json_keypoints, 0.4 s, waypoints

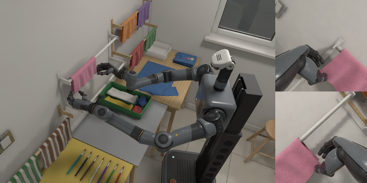R 792 -105 410, 91 41 -9, 42 -90 10, 30, tips 17 23 124, 26 70 125, 6 70 125, -15 70 121. L 867 130 415, 51 -86 -9, -86 -50 -10, 29, tips 17 -24 124, 26 -69 125, 6 -70 124, -15 -70 121. Base. Camera 465 1039 1346, 4 -73 -68, -99 -12 7
{"right": {"points": [683.4, -154.9, 421.1, 781.5, -82.7, 407.1, 802.6, -127.7, 412.3], "thumb": [16.6, 23.4, 123.8], "index": [25.6, 69.8, 124.7], "middle": [5.6, 70.0, 124.6], "ring": [-14.6, 69.9, 121.3]}, "left": {"points": [805.7, 232.9, 425.4, 845.8, 117.9, 412.2, 887.7, 142.3, 417.2], "thumb": [16.7, -24.2, 123.7], "index": [25.5, -69.2, 124.5], "middle": [5.6, -69.8, 124.4], "ring": [-14.6, -69.5, 121.3]}, "base": [0.0, 0.0, 0.000]}

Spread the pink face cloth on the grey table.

{"right": {"points": [692.4, -158.9, 421.6, 789.7, -85.9, 407.2, 811.2, -130.6, 412.1], "thumb": [16.5, 23.5, 123.8], "index": [25.4, 69.9, 124.6], "ring": [-14.4, 70.0, 121.2]}, "left": {"points": [816.2, 230.2, 424.8, 856.2, 115.1, 412.4, 898.1, 139.5, 417.0], "thumb": [16.7, -24.1, 123.7], "index": [25.6, -69.0, 124.6], "middle": [5.6, -68.9, 124.4], "ring": [-14.8, -70.2, 121.4]}, "base": [0.5, 0.2, 0.000]}
